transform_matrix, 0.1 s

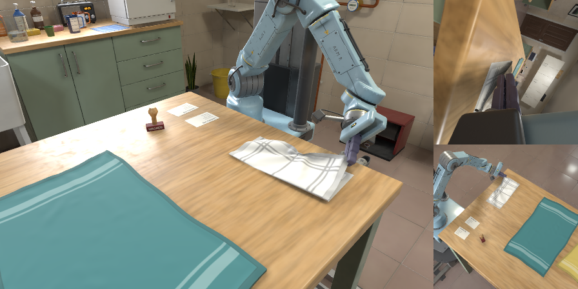R 309 544 34, 83 35 -43, 17 59 79, 1. Base. Camera 898 763 415, -57 -64 -52, -74 67 -2
matrix: -0.528 0.166 0.833 0.309 0.732 0.586 0.348 0.544 -0.430 0.793 -0.431 0.034; gripper: 0.001
base: 0.000 0.000 0.000

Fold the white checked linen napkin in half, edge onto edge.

matrix: -0.434 0.029 0.900 0.310 0.664 0.686 0.298 0.543 -0.609 0.727 -0.317 0.039; gripper: 0.000
